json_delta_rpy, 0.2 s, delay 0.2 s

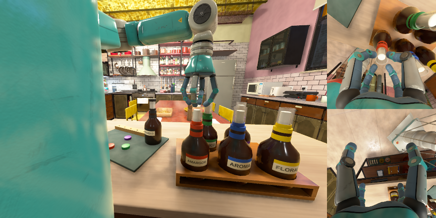R 306 -297 304, 0 0 -100, 0 100 0, 126, tips 0 -73 123, 72 0 123, 0 72 123, -72 0 123. L 381 307 249, -2 0 -100, 89 46 -2, 33, tips 0 23 123, 23 0 123, 0 -23 123, -23 0 123. Base. Head 59 12. Camera 125 80 295, 51 84 -20, 86 -52 0

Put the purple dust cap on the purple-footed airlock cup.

{"left": {"position": {"x": -6.6, "y": 17.8, "z": 13.1}, "rotation": {"roll": 0.0, "pitch": 0.1, "yaw": -1.3}, "grip": 0.40}}
